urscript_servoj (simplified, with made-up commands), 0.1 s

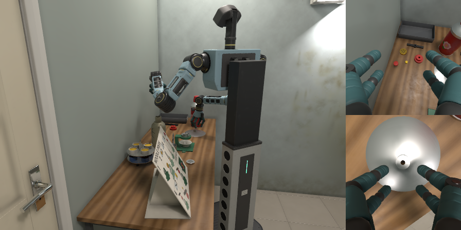R joints 16 -4 -34 70 2 -78 115, 452 -31 74, 14 2 -99, 16 -99 0, 42, tips 19 -29 131, 19 29 131, -19 29 131, -19 -29 131. L joints -11 40 13 128 55 -61 81, 502 283 379, 74 -35 -58, -42 -91 0, 67, tips 19 42 131, 19 -42 131, -19 -42 131, -19 42 131. Torso joints 872. Base. Camera -1090 916 684, 87 -41 -28, -43 -90 -1
right: servoj([0.2795, -0.0690, -0.5994, 1.2197, 0.0418, -1.3584, 2.0080])
right: rq_move(160)
right: set_thumb([0.019, -0.029, 0.131])
right: set_index([0.019, 0.029, 0.131])
right: set_middle([-0.019, 0.029, 0.131])
right: set_ring([-0.019, -0.029, 0.131])
left: servoj([-0.1862, 0.7003, 0.2300, 2.2279, 0.9577, -1.0668, 1.4169])
left: rq_move(102)
left: set_thumb([0.019, 0.042, 0.131])
left: set_index([0.019, -0.042, 0.131])
left: set_middle([-0.019, -0.042, 0.131])
left: set_ring([-0.019, 0.042, 0.131])
set_torso([0.872])
set_base([0.000, 0.000, 0.0000])

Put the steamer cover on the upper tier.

right: servoj([0.3020, -0.0891, -0.5978, 1.1100, 0.0384, -1.2789, 2.0066])
right: rq_move(159)
left: servoj([-0.1855, 0.7007, 0.2299, 2.2267, 0.9583, -1.0669, 1.4159])
left: rq_move(101)
left: set_thumb([0.019, 0.041, 0.131])
set_base([0.000, 0.000, 0.0001])
